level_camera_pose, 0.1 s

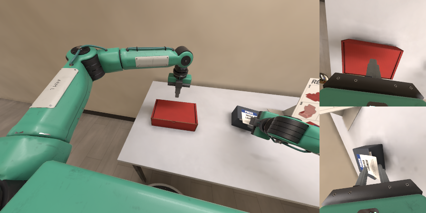R 475 451 322, 30 71 64, -31 71 -64, 32. L 98 388 467, 0 100 0, 98 0 -18, 0. Base. Camera 541, 0 72 70, 100 0 0
R619613330530571564469571436032 L525597367500600500598500482000 B500500500

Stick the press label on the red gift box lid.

R619611331 L525597367500600499598500482000
